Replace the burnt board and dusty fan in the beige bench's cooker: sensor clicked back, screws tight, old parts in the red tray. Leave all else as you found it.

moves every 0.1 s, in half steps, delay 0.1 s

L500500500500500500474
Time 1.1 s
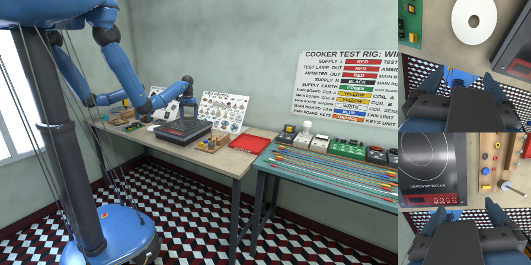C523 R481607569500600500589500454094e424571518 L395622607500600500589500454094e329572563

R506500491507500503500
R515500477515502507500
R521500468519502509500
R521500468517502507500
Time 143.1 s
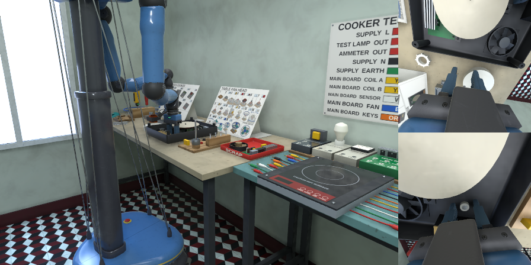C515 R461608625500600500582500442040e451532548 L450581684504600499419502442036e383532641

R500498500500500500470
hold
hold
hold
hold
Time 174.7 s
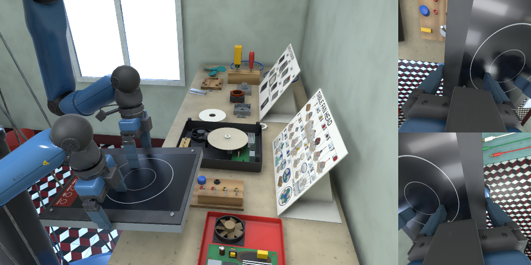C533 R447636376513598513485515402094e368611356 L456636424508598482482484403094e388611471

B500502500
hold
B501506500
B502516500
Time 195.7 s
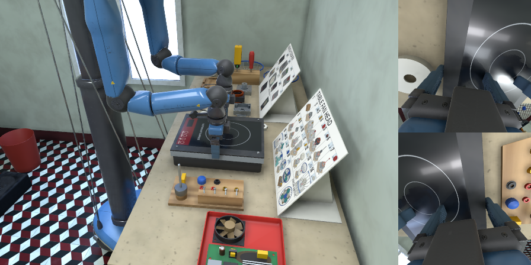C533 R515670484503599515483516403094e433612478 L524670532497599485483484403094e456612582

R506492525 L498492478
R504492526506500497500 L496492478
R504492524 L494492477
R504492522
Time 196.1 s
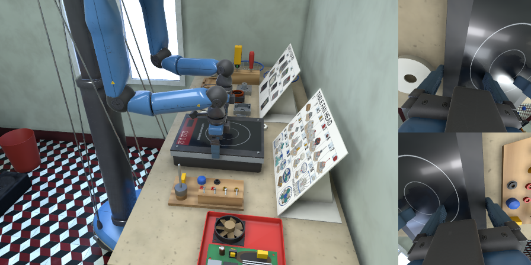C533 R515670484503599515483516403094e433612478 L524670532497599485483484403094e456612582

R503494520 L495492472
hold
R505494519 L497492472
R507494519 L500492474
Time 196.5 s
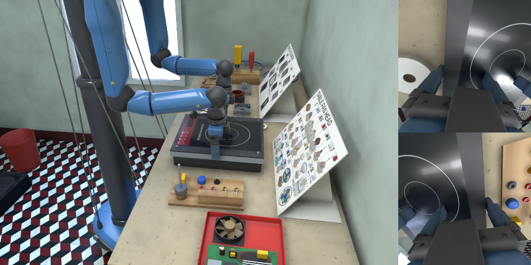C533 R514670484503599515483516403094e433612478 L523670532498599485483484403094e456612582

L502492475
R508494523 L500494476
R506496523 L498496478
R506496523 L498496478
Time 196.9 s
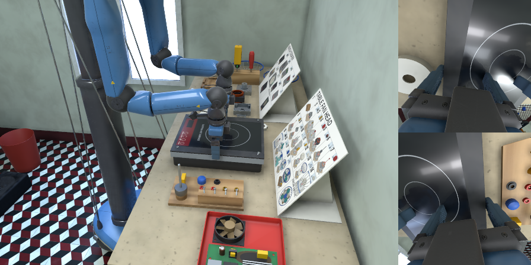C533 R515671484503599515483516403094e433612478 L523670532498599485483484403094e456612582

R506496523 L498496478
hold
hold
L498494476
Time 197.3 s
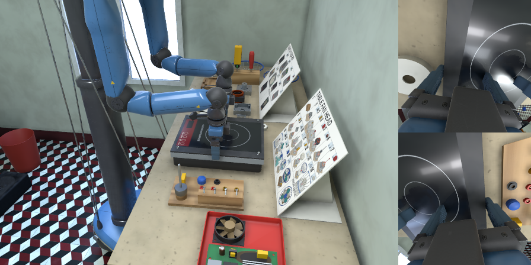C533 R515671484503599515483516403094e433612478 L524671532498599485483485403094e456612582

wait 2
R503492506 L501492494
R500488490 L504488511
R497476482 L505472519
R493466483 L504458522498500500474
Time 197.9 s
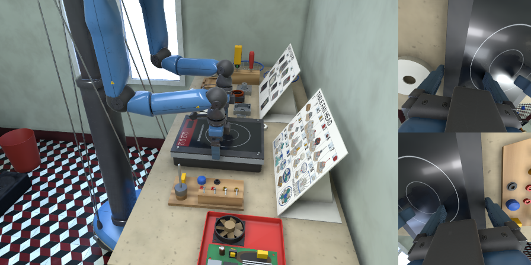C533 R515670483504598517483518403094e433612478 L524670533498599483483483403094e456612582

R490460490 L509452529500500500500
R483462495498500498500 L516454546504500499500
R459474499493502497500 L527460575506502497500
R436486503491504495500 L535466600506502497500
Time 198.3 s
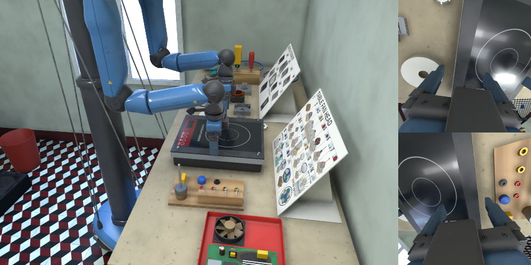C533 R513662480505598517483518403094e431612478 L526660540498599483482483403092e455612583

R431492501491502495500 L537470611508502497500
R437494500491502497500 L538472615509502494500
R454496502494502499500 L540472615509500494500
R470498501496500499500 L542470615509500494500
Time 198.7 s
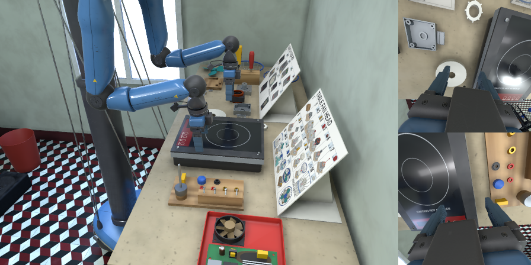C533 R498660480508599510482512402094e415610479 L534653564501599487480488403068e456612584

R486500498 L548466614509502492500
L549464611509502492500
L551464609509500492500
L549464609509500494500
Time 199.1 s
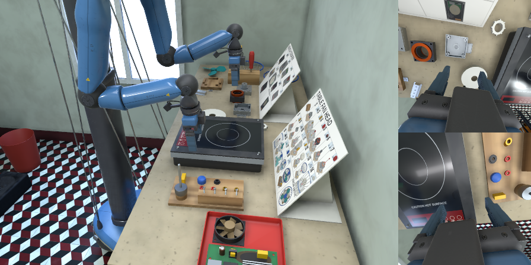C533 R494659480509599509482510402094e410609479 L544646588506600493479494402068e464611585

L549464611510500496500
L547464612510498496500
L544466614508498499500
L540470615506498499500
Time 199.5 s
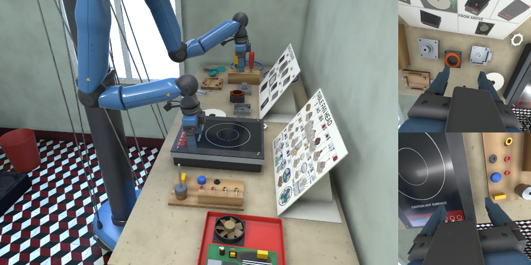C533 R494659480509599509482510402094e410609479 L554638613510600498479500402068e477608592

L534472618506498501500
L526474619
L518474619503500504500
L512476622503498506500
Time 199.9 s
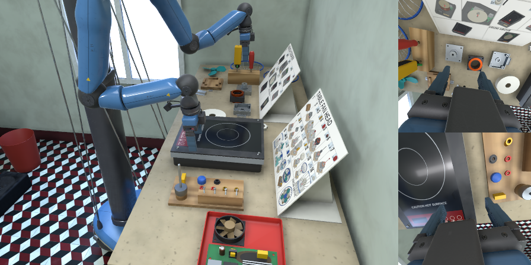C533 R494659480509599509482510402094e410609479 L561632639509600502480503402068e489602603

L504478621503498506500
L496480618501498506500
L487484614499498504500
L481488605499498504500
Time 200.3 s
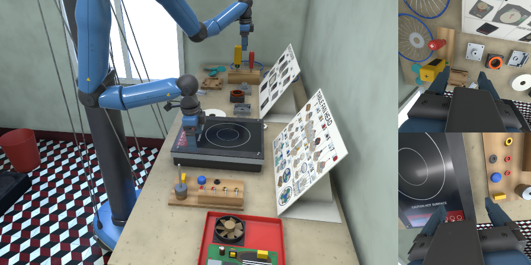C533 R494659480509599509482510402094e410609479 L562627666504600502481503402068e498592618

L480496587499500504500
L481502568499500504500
L485512543
L492516524
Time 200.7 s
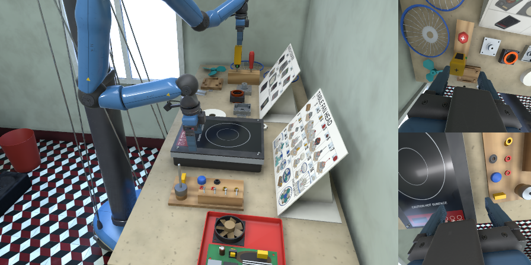C533 R494659480509599509482510402094e410609479 L557626685501600500482500402068e500583631

L495512509
hold
hold
hold
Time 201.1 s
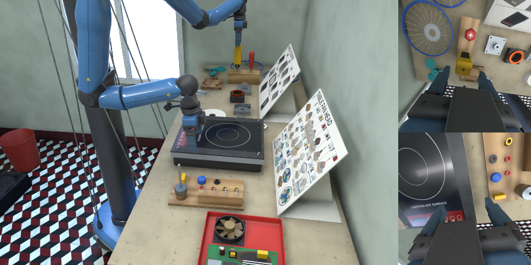C533 R494659480509599509482510402094e410609479 L556629688500600500482500402068e500582632

hold
hold
L502526502
L505554503
L503574504498500502500
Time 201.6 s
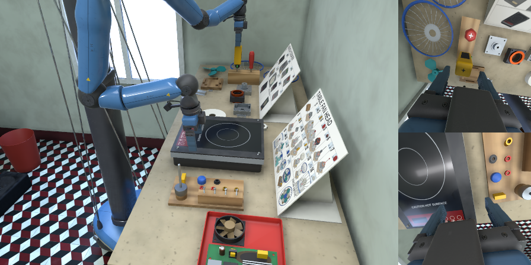C533 R494659480509599509482510402094e410609479 L556631689501600500482501402068e500582632

L503580504
L500570502
L500552500
L500526500
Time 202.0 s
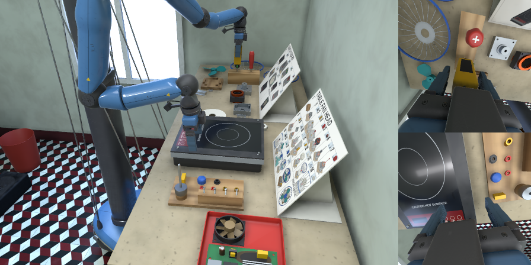C533 R494659480509599509482510402094e410609479 L557648689499600499482499402068e501580633

hold
hold
L498500500500500500466
L500500500
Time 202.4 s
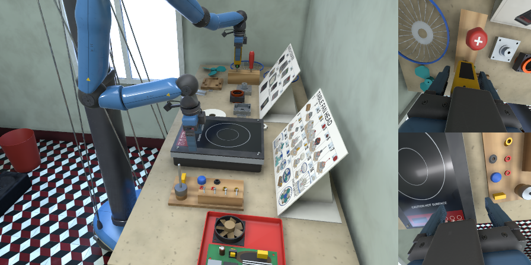C533 R494659480509599509482510402094e410609479 L557651689499600500482500402068e501580633

hold
hold
hold
hold
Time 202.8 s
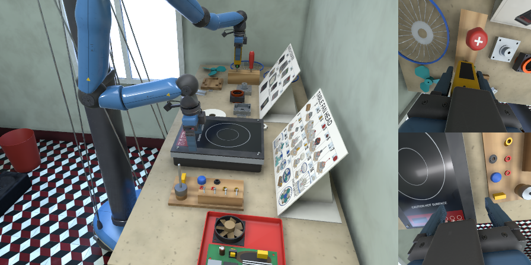C533 R494659480509599509482510402094e410609479 L557651689499600500482499402047e501580633

hold
hold
R521496519503490491460 L500482500
R547492541505480479460 L500462500
R571486561505470469460 L500438500
